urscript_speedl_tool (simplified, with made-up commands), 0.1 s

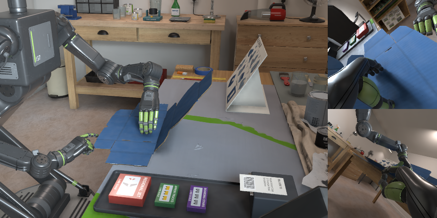R -283 676 1196, 54 61 58, 41 -79 45, 0, tips 33 78 95, 29 110 121, 5 41 64, -10 37 59, -22 37 54. L -70 587 1244, 1 100 0, 12 0 99, 80, tips 15 0 124, 21 -94 126, 3 -95 125, -12 -95 121, -28 -96 107. Base. Camera 1324, 0 38 92, 100 0 0

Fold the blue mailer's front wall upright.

right: speedl(in_tool([0.000, 0.000, 0.000, 0.00, 0.00, 0.00]), a=5)
right: rq_move(255)
right: set_thumb([0.000, 0.000, 0.000])
right: set_index([0.000, 0.000, 0.000])
right: set_middle([0.000, 0.000, 0.000])
right: set_ring([0.000, 0.000, 0.000])
right: set_little([0.000, 0.000, 0.000])
left: speedl(in_tool([0.000, 0.000, 0.000, 0.00, 0.00, 0.00]), a=5)
left: rq_move(43)
left: set_thumb([0.000, 0.000, 0.000])
left: set_index([0.000, 0.000, 0.000])
left: set_middle([0.000, 0.000, 0.000])
left: set_ring([0.000, 0.000, 0.000])
left: set_little([0.000, 0.000, 0.000])
set_base([0.000, 0.000, 0.00])
